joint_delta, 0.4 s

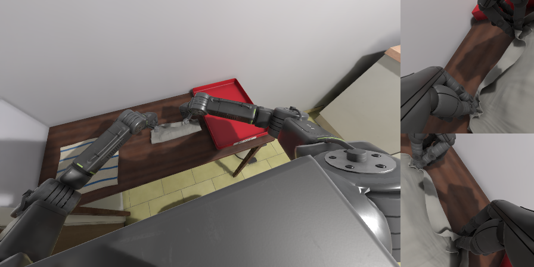R joints 43 35 -66 91 33 -53 34, 551 -109 29, 0 0 -100, 92 39 0, 0, tips 14 34 105, 19 43 106, 4 40 106, -10 38 102, -23 40 92. L joints 42 24 -63 86 30 -56 30, 556 45 28, 0 0 -100, -89 45 0, 0, tips 11 -36 105, 18 -39 105, 4 -44 107, -10 -39 102, -23 -40 92. Torso joints 778. Base. Camera 117 -23 631, 47 -17 -86, -34 -94 0

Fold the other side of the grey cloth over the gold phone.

R517488502473520502481536t499479499i498522498m500523499r499524500l499525500 L517488503473517503483533t502520499i501478502m499483498r499475501l499475500 B500500500
